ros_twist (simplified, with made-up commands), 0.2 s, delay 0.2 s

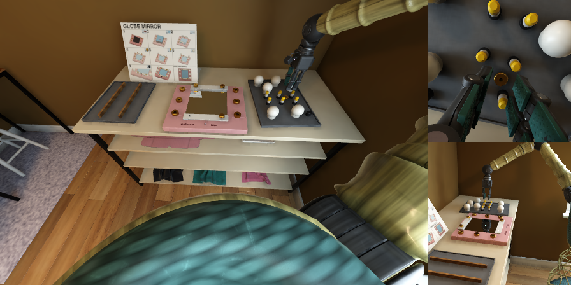R 651 -612 101, 1 0 -100, 95 -32 0, 30. Base. Head -19 52. Camera 121 -25 521, 58 -20 -79, -33 -95 0

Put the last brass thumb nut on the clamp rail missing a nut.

twist: {linear: {x: -0.001, y: 0.002, z: 0.002}, angular: {x: 0.00, y: 0.00, z: 0.00}}
gripper: {position: 0.030}
cmd_vel: {linear: {x: 0.000, y: 0.000}, angular: {z: 0.00}}
head: {pan: 0.00, tilt: 0.00}
